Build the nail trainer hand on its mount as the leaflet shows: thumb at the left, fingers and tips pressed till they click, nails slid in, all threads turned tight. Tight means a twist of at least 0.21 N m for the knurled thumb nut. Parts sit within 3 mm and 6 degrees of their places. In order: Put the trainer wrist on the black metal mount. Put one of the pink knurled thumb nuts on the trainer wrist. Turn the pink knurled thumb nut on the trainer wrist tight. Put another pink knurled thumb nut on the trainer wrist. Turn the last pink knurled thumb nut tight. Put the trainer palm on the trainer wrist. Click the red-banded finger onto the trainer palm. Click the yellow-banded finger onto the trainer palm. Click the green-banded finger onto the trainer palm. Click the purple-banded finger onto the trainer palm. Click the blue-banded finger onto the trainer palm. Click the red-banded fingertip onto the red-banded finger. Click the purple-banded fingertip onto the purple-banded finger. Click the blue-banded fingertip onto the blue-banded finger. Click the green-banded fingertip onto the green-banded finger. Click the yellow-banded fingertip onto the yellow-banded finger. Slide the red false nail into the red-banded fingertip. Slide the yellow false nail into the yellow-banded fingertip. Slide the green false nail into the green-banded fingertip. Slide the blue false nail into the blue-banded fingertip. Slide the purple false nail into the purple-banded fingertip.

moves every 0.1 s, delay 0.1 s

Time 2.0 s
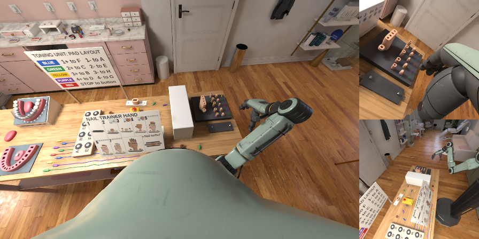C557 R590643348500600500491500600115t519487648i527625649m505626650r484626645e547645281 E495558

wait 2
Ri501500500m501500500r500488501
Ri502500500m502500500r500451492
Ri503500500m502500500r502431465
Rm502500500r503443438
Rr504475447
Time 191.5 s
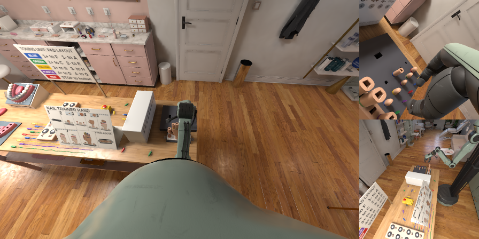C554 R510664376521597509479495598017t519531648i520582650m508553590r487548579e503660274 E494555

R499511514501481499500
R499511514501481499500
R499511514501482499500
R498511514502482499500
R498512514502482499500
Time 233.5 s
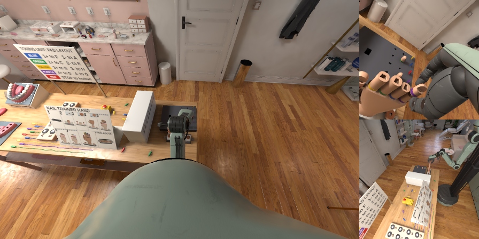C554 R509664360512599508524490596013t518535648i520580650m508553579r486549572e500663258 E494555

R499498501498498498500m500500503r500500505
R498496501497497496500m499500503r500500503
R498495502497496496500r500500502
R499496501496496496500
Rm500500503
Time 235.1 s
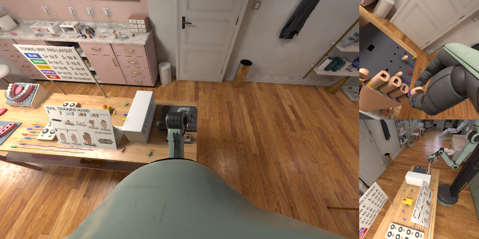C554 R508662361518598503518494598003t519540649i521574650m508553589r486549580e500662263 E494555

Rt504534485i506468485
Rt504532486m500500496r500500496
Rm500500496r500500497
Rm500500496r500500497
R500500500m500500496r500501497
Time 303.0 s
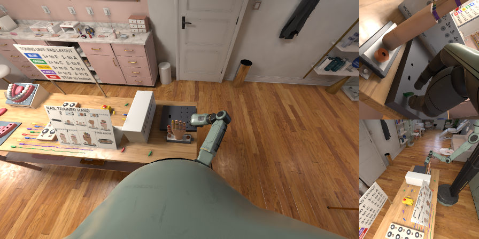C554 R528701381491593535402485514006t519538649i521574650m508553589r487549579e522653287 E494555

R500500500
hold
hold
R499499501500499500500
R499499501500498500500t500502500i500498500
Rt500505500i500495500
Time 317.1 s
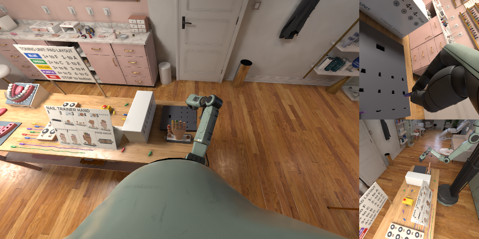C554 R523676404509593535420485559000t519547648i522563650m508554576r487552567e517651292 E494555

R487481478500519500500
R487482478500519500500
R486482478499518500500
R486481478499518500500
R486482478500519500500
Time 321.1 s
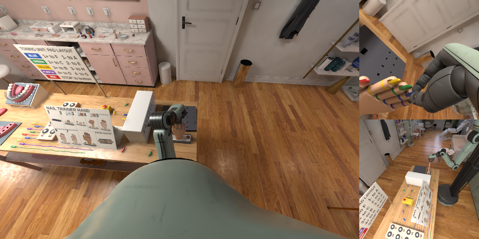C554 R502654361534594508516486598000t519545649i522565651m508554576r487552567e496662264 E494555

Rt501497500i500502500
Rt501493500i499509499m500499504r500498503
Rt500494500i499507500m500496505r500497507
Rt499497500i499505500m500500506r500497508
Rt500501500m500500504r500499507
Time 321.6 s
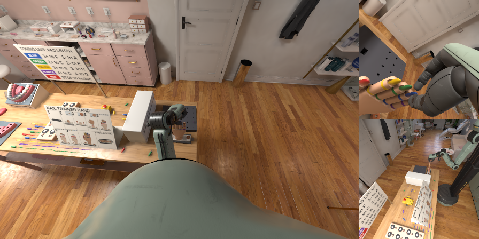C554 R502654361534594508516486598003t520539649i521572650m508551580r487549573e496662264 E494555

R500500502m500500503r500499505
R500498504t500501500m500500503r500500503
R501489504500499500500m500500503r500500502
R502481503500498500500t500498500i500501500m500500503
R506483505500495500500m500500503
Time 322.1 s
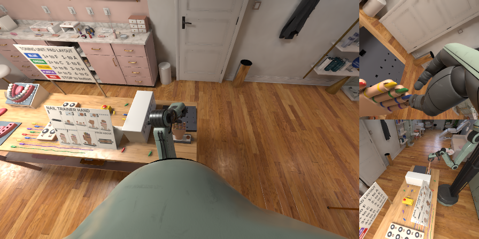C554 R502650362534594509515485598003t520540649i521572650m508552586r487549579e496661267 E494555

R511493507500492500500t500499500i500501500m500500503
R514503510500487500500
R514509512500483500500
R513513513500482500500
R513515513501482500500m500501501
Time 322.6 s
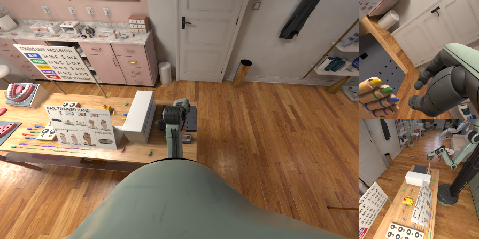C554 R508650368531594516492486599005t519539649i521574650m508552589r487549580e499661270 E494555

R512517512501482500500
R511518512501482501500
R511518513501482501500
R511518513500482500500
R511518513500482500500
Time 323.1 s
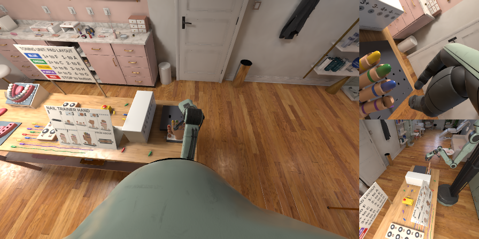C554 R514659375524594526459486590005t519539649i521574650m508553590r487549580e504661268 E494555

R511518513501481500500
R511519512501481500500
R511519512500482500500
R510520512500482500500
R510520512500482500500
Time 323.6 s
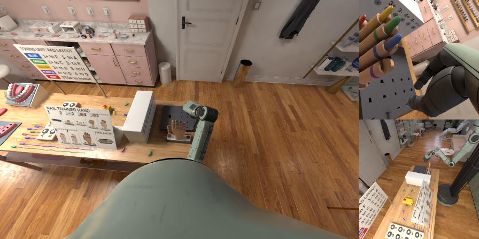C554 R520670383514593533430485570005t519539649i521574650m508553590r487549580e510659274 E494555

R510521512500482500500
R510521512500482500500
R510522511500482500500
R510522511500482500500
R509523510500482500500
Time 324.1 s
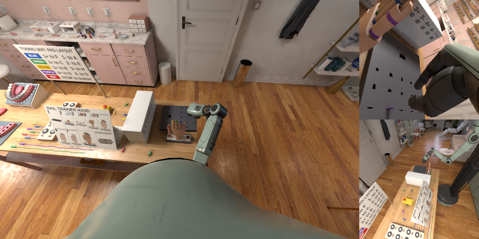C554 R525682389501593536410485541005t519539649i521574650m508553590r487549580e518655284 E494555

R508523508500483500500
R507525506500486500500
R506527505500489500500
R503528503500494499500
R501526500500498499500
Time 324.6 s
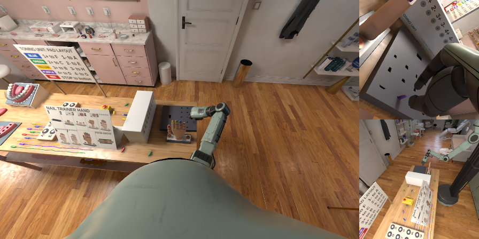C554 R528696393491593535402485515005t519539649i521574650m508553590r487549580e525647296 E494555

R500516499
hold
hold
hold
hold
R499500501500501500500
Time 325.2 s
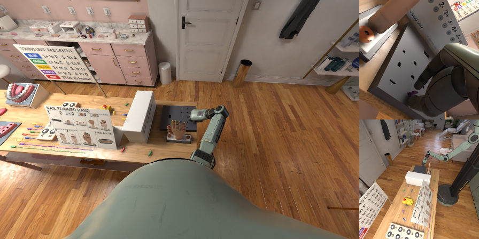C554 R528702393491593535402486514005t519539649i521574650m508553590r487549580e525647297 E494555

R499499501t500502500i500498500
Rt500505500i500495500
Rt500505500i501494500
Rt500505500i501494500
Rt500505500i501494500
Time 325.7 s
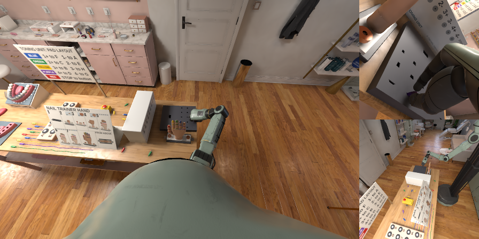C554 R528702393492593535402486515000t520543649i522568651m508553590r487549580e525647297 E494555

Rt500505500i501494500
Rt500505500
Rt500503499i500496499m500500499
Rt501507497i501491497m500500497r500500498
Rt501512495i502486495m500499496r500500496
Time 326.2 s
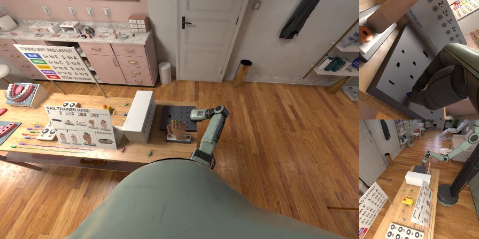C554 R528702393492593535402486515000t519547649i522564651m508553589r487549580e525647297 E494555

Rm500500496
R500498500t501513495i502487495m500500496r500500496
R500487499500501500500m500500496r500500497
R499475498500503500500t502513496m500500496r500500497
R497472496500508500500m500500496r500501497
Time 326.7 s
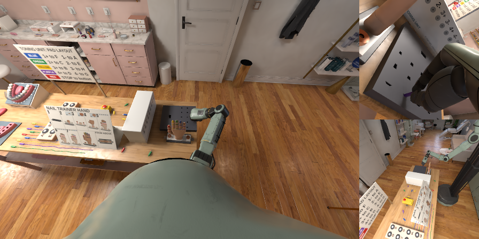C554 R528698393492593535402486517000t519547648i522563650m508553583r487549574e525647296 E494555

R494475493500513500500
R493477490500516500500m500500496r500501497
R493478488500518500500
R494479487500519501500m500501497r500501497
R494479487500519501500
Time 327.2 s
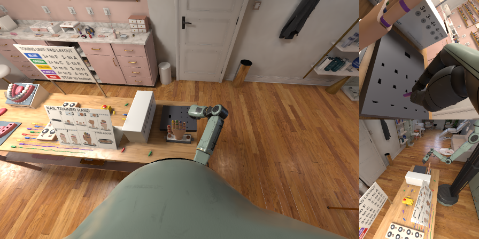C554 R526684388502593536411486543000t519547648i522563650m508553577r487550569e519654285 E494555

R494480486500519500500
R494480486500519499500
R493480486500519500500
R493481486500519500500
R493482486500518500500
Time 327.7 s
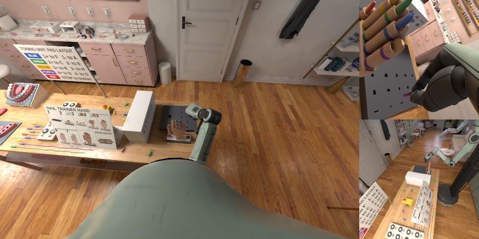C554 R523673380515593533432485572000t519547648i522563650m508554576r487551568e511659272 E494555

R494481486500518500500
R494481487500519500500
R492482487500519499500
R492482486500518499500
R492482486500518500500
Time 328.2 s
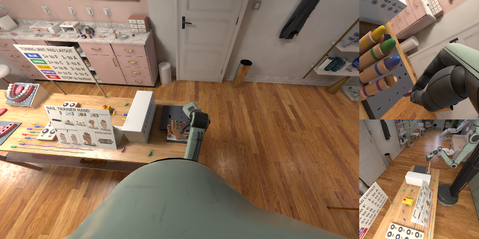C554 R519662372526593525462485592000t519547648i522563650m508554576r487551568e505662264 E494555

R492482487500519500500
R491483488499519500500
R490483488499519500500
R489484488499518499500
R487485488499518499500
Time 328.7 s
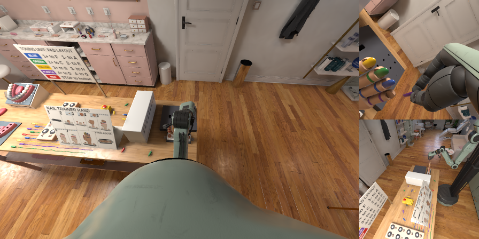C554 R515652364533593515498485599000t519547648i522563650m508554576r487551568e501662264 E494555

R486487489499517500500
R486494492499513500500
R487502495499509500500
R491512497499505500500
R496518498
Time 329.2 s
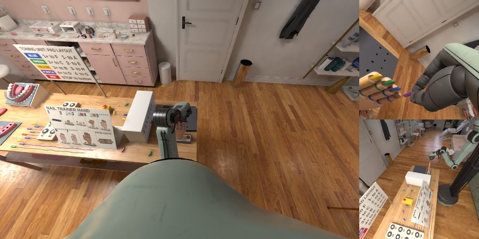C554 R508649359535593506522485596000t519547648i522563650m508554576r487551568e497661268 E494555

R499513500
R500505500
hold
hold
R500500500505499500500
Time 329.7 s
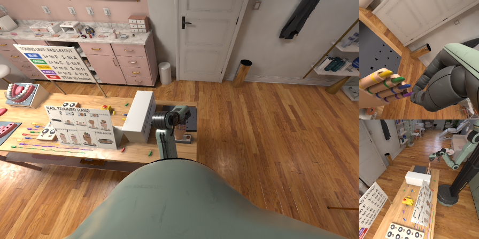C554 R508654359536593505523486596000t519547648i522563650m508554576r487551568e497662264 E494555

R500500500510498500500
R500502499510498499500
R500504499507499499500
R500504501501500500500
R500504503496500500500
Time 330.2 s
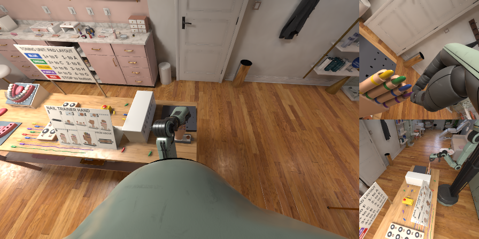C554 R508655360536592518521474594000t519547648i522563650m508554576r487551568e499663255 E494555

R500504503493500501500
R500504502492500501500
R500501501495500501500
hold
hold
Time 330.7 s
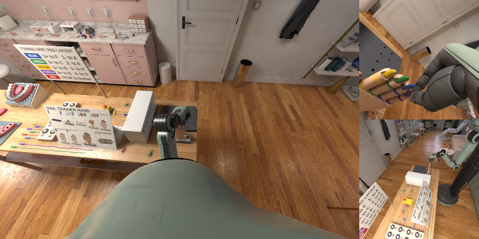C554 R508656360535593508521484596000t519547648i522563650m508554576r487551568e498662261 E494555

hold
hold
Rt503513496i502488496r500501500
Rt503512496i502489496
Rt501505498i501495498
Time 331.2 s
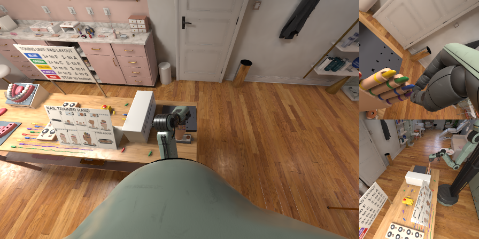C554 R508656360535593508521484596000t520548648i522563651m508554576r487551568e498662261 E494555

Rt500499500i500499500r500499500
Ri500500499
Rt500499500i500500499
Rt500499500i500501500
Rt500499499i499505500
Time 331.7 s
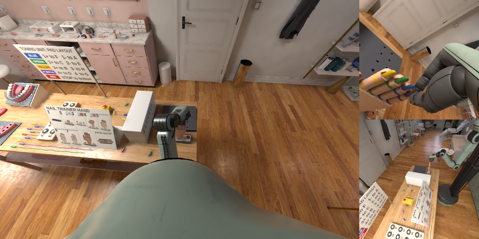C554 R508656360535593508521484596000t519544649i522562650m508554576r487551568e498662261 E494555

Rt500496500i498512500m500499502r500500502
Rt501495500i498518500m500499507r500499506
Ri499511499r500497507
Rt500499500i500502500m500500508r500498508
Rt499501500i500496500m500500506r500500506
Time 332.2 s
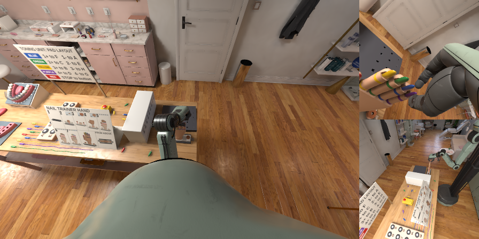C554 R508656360535593508521484596007t520539649i521577650m508553582r487548574e498662261 E494555

Rt500501500m499500506
R501500502t500501500m499500503r500500502
R501500504
R500492504
R498480502t500499500i500501500
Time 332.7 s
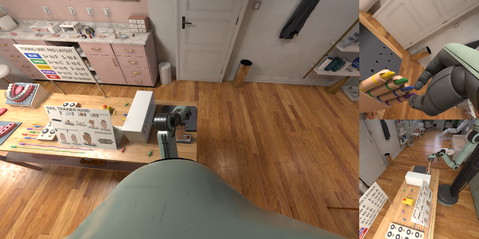C554 R508656361535593508521484596003t519540649i521573650m508552589r487548580e497662262 E494555

R491471502t500496500i499504500m500500501
R483465503t500493500i499507500
R482467503t500490500i499510500
R487472502t500489500i499511500
R494482501t500489500i499511500
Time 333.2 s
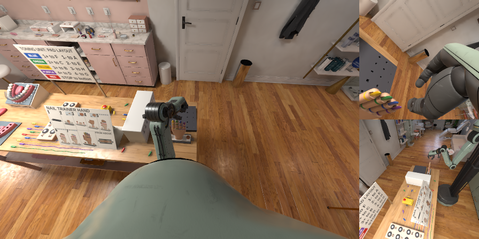C554 R501640362535593509521483596016t519531649i520581650m508552590r487548580e493659276 E494555

R498493500499500500500t500489500i499511500
Rt500491500i499509500
hold
hold
Ri500501500
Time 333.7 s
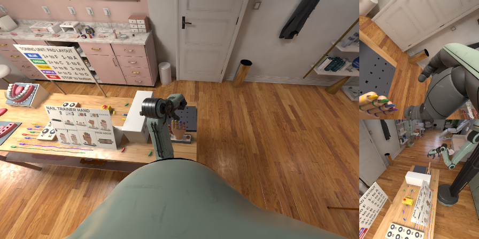C554 R500636362535593508521484596037t519518649i519595650m508552590r487548580e491657281 E494555

hold
hold
hold
hold
hold
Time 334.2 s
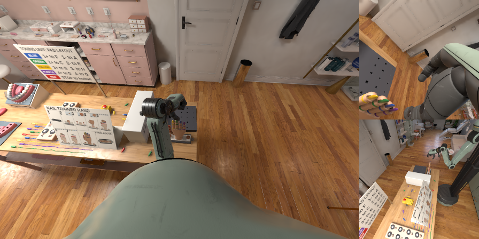C554 R500637362535593508521484596038t519517649i519596650m508552590r487548580e491657281 E494555

hold
hold
hold
hold
hold
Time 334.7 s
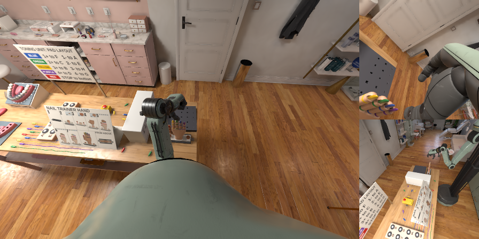C554 R500637362535593508521484596038t519517649i519596650m508552590r487548580e491657281 E494555

done
